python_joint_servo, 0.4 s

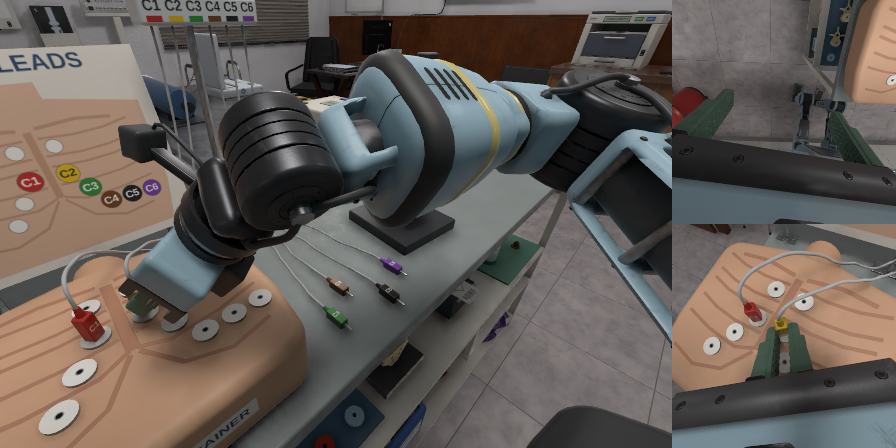R joints 144 36 -91 120 -102 54 -138, 513 -8 109, 45 55 -70, 78 -63 1, 12. L joints 25 135 41 95 138 -105 33, 410 336 287, 0 0 -100, 0 -100 0, 110. Torso joints 268. Base. Head -32 33. Camera 230 -48 338, 70 -45 -55, -54 -84 0
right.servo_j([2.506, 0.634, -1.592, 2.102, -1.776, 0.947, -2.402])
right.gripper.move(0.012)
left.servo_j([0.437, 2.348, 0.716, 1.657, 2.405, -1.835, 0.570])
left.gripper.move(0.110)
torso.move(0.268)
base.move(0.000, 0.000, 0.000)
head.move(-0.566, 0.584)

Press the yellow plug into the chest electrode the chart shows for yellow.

right.servo_j([2.494, 0.634, -1.630, 2.114, -1.809, 0.922, -2.384])
right.gripper.move(0.000)
left.servo_j([0.435, 2.350, 0.717, 1.652, 2.405, -1.837, 0.567])
torso.move(0.267)
